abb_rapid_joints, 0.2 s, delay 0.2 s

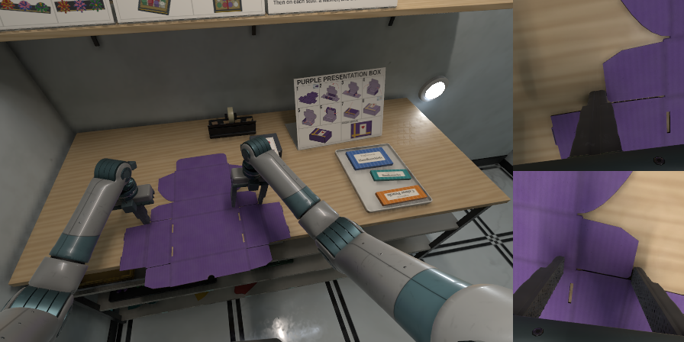R joints 37 0 -36 70 28 -97 27, 636 -6 819, -2 13 -99, 14 -98 -13, 90. L joints 24 26 -18 87 31 -102 23, 590 351 812, 1 0 -100, 14 -99 0, 0. Torso joints 854. Base. Camera 134 -4 1576, 65 -5 -76, -7 -100 0
T_ROB_R: MoveAbsJ [37.4,-0.1,-35.9,69.7,28.0,-97.1,27.2], vmax, fine, tool0;
T_ROB_R: g_MoveTo 90.0;
T_ROB_L: MoveAbsJ [23.9,26.1,-17.8,87.1,30.9,-102.4,22.7], vmax, fine, tool0;
T_ROB_L: g_MoveTo 0.0;
Set_torso [853.9];
Set_base [0.0,0.0,0.0];

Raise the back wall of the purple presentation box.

T_ROB_R: MoveAbsJ [36.0,0.4,-36.1,72.4,28.3,-98.6,27.4], vmax, fine, tool0;
T_ROB_L: MoveAbsJ [20.8,26.7,-16.5,91.1,31.4,-103.6,24.9], vmax, fine, tool0;
Set_base [-0.1,0.0,0.0];
